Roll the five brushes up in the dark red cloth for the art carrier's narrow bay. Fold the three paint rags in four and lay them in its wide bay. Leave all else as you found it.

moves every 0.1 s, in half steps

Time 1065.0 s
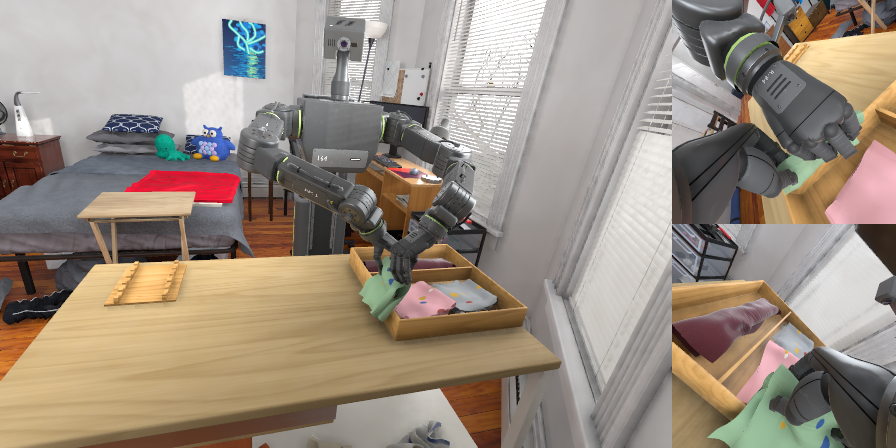C522 R540602431501600497597500526002t514530604i518545606m503543606r489540603l476541592e455538456 L546595412503599490597500526000t514468604i518455606m503456606r489461602l477460592e587541491

hold
hold
R505500505499500504500 L507502505498500502500
R511504506498500509500 L514504508497500505500
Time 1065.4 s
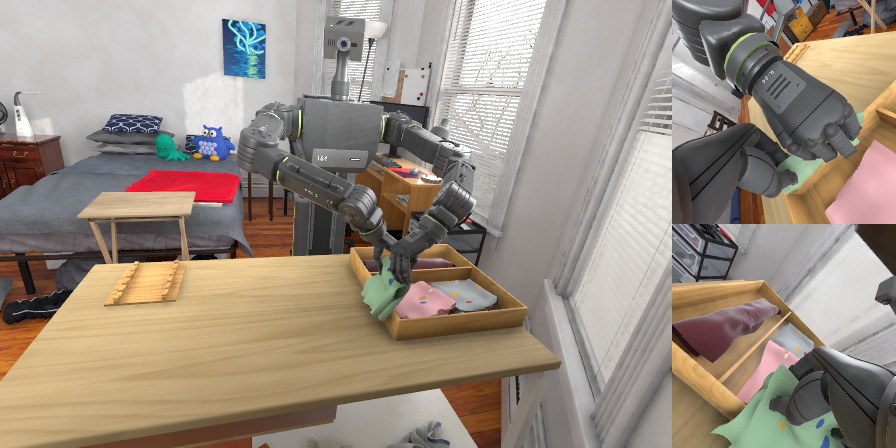C522 R540602431500600497597501526002t514530604i518545606m503543606r489540603l476541592e455538456 L546595412503599489597500526000t514468604i518455606m503456606r489461602l477460592e587541491

R520506509496500513500 L523510512498500511500
R526510509493500518500 L529512513496500513500
R528510511493500520500 L533514512497500515500
R528508509494500521500i497475488 L531514513495500515500
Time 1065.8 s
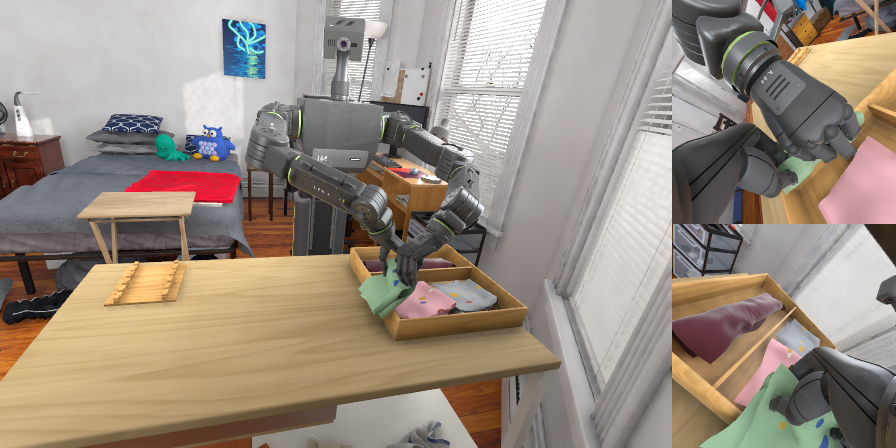C522 R544604432491599494596510526002t514530604i518545606m503543605r489540603l477541592e462537457 L550597413497599488596506526000t514468604i518455606m503456606r489461602l477460592e591544494

R526508509494500521500 L530512511495500515500
R526508507494500521500t505540475i497475487m502487493 L528512511495500517500
R524508510492500522500t505541475m502486493 L528510511497500515500
R524506510494502521500t506542475 L528510511497500515500
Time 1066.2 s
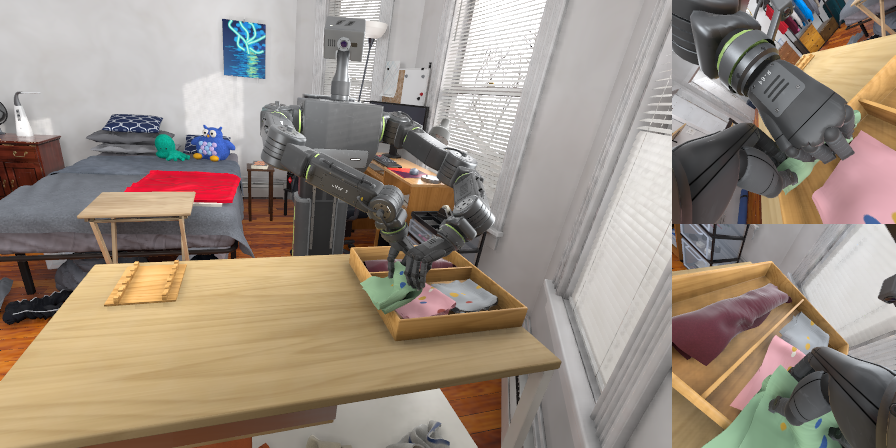C522 R548606433479597491594522526001t513528604i518543606m502542605r489540603l477541592e471536458 L555599415487598485595516526000t514468604i518455606m503456606r489461602l477460592e595548497

R524506510493500520500i497475487 L527510511497500515500m502514493
R524506508493500520500t506543474i497475486 L527512511495500515500
R524508508493500520500m502486492 L526510509495500515500
R522508508493500520500 L528512511497500515500i497526486
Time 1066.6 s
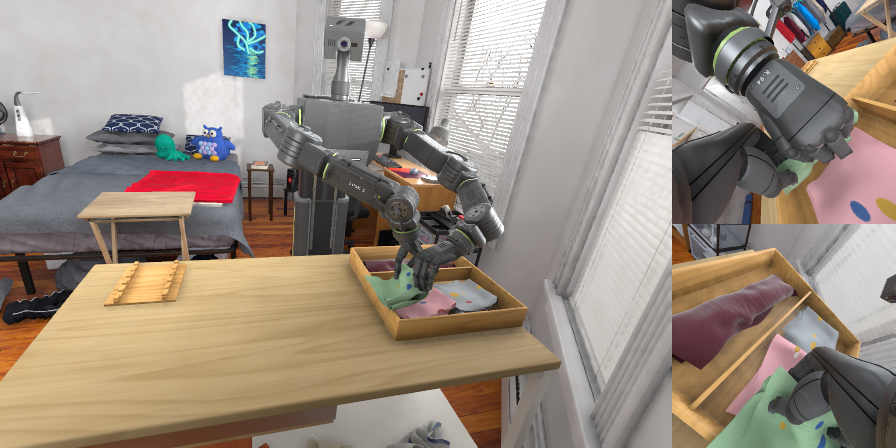C522 R552607433468594488591534525001t513528605i518543606m503541606r489540603l477541592e481535461 L559601416479596483594525525000t514468604i518455606m502457606r489461602l477460592e597551499

R524510510493500520500 L528510511497500515500
R524508510493500520500 L531512513497500515500
R522508510493500518500 L527510511496500513500
R518506509495500515500e556524538 L522508508496500509500
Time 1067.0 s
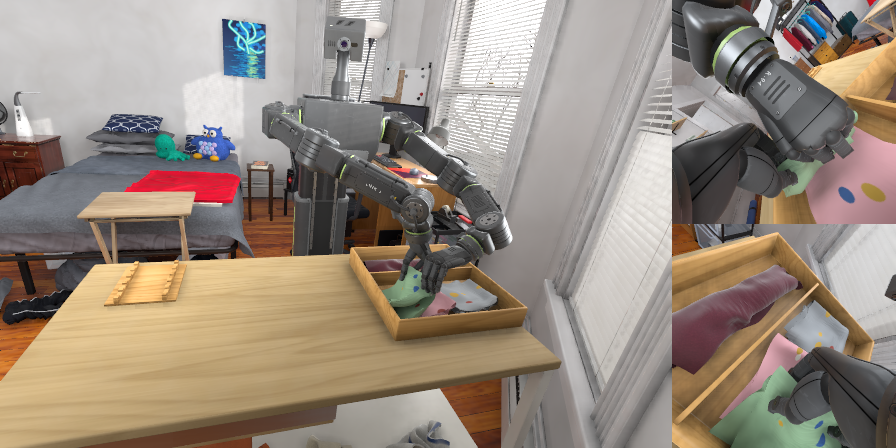C522 R556609434458589485586545523001t514528605i518543606m504541606r489540603l477541592e492537467 L564603417471594481591533524000t514468604i518455606m502457606r489461602l477460592e597554501

L511504506
L503500504498500502500
hold
hold
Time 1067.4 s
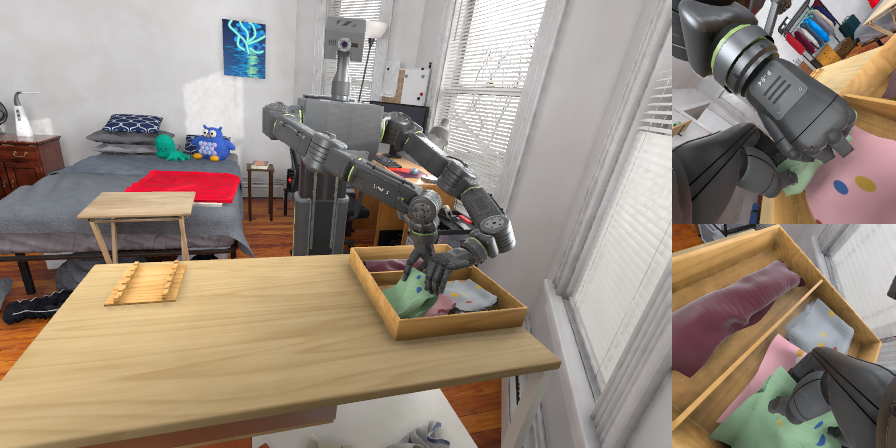C522 R557609435454587484584548523001t514528605i518543606m504541606r489540603l477541592e496539469 L566603418468593480590536524000t514468604i518455606m502457606r489461602l477460592e597555502

hold
hold
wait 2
R494496503
R493496505
